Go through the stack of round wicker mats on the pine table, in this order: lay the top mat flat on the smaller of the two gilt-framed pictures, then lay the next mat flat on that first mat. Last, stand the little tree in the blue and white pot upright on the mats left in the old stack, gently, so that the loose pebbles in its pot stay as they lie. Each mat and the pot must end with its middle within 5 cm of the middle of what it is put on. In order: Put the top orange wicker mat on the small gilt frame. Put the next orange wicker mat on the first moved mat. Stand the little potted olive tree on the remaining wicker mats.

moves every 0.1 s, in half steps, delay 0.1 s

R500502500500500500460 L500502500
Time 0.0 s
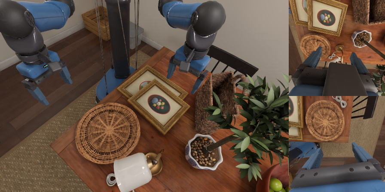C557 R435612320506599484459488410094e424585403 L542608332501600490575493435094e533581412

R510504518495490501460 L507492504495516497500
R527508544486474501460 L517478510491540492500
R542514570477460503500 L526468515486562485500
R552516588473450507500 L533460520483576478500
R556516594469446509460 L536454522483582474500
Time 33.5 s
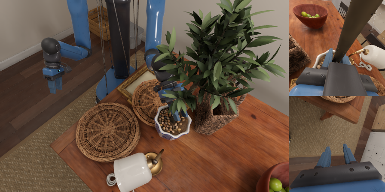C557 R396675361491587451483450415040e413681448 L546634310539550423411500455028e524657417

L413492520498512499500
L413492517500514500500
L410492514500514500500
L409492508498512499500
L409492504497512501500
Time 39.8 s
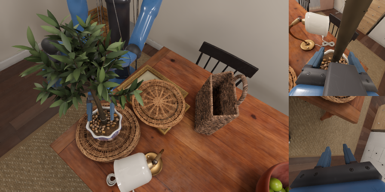C557 R396675362491586451483450415040e413681448 L467648310506549413400500493086e495657425

L500500512503500499500
L497494536507500500500
L494490557509500501500
L495490570511500502500
L495488574513500501500
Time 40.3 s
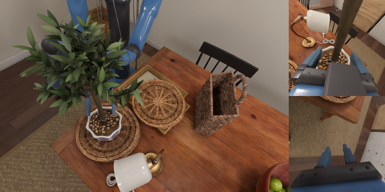C557 R396675361491587451483450415040e413681448 L466647317506553415400500493094e495659427

L495488581516500500500
L494490587519500500500
L493490594523500500500
L494492583522498502500
L498496546
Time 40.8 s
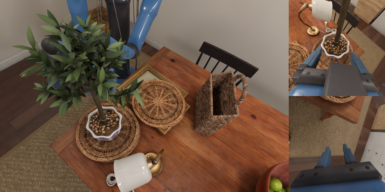C557 R396675362491586451483450415040e413681448 L465643340505566425400500494094e493662432

hold
L500504500
hold
hold
hold
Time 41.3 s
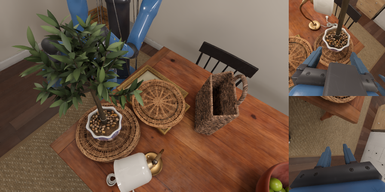C557 R396675362491586451483450415040e413681448 L464642346505569428400500493094e492662433

L500504500
L499506497
hold
hold
hold
hold
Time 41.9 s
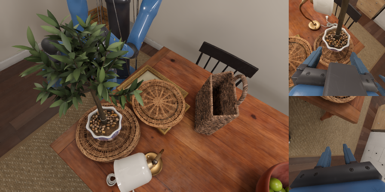C557 R396675362491586451483450415040e413681448 L464643346505569428400500493094e492662433

hold
hold
hold
hold
hold
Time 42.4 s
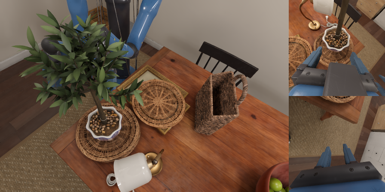C557 R396675362491586451483450415040e413681448 L464643346505569428400500493094e492662433

done
